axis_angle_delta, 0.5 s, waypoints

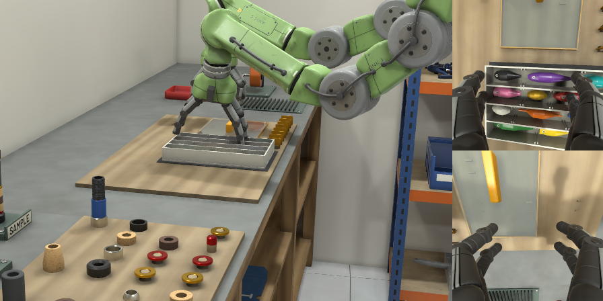R 523 -345 869, 0 0 -100, 100 -10 0, 89, tips 18 -53 147, 18 52 146, -18 52 147, -18 -52 147. L 509 -70 856, 10 -31 -95, -99 8 -13, 126, tips 18 74 147, 18 -74 147, -18 -74 146, -18 74 147. Base. Camera 320 1562 1262, 9 -96 -26, -99 -10 3

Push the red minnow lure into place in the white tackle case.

right position: 0.0 0.0 0.0; gripper: 8.9; thumb: 0.0 0.0 0.0; index: 0.0 0.0 0.1; middle: 0.0 0.0 0.0; ring: 0.0 0.0 0.0
left position: 0.6 0.2 0.2; rotation: 0.02 -0.99 -0.14 0.1; thumb: 0.0 0.0 0.0; index: 0.0 0.0 0.0; middle: 0.0 0.0 0.1; ring: 0.0 0.0 0.0
base: 0.0 0.0 0.0
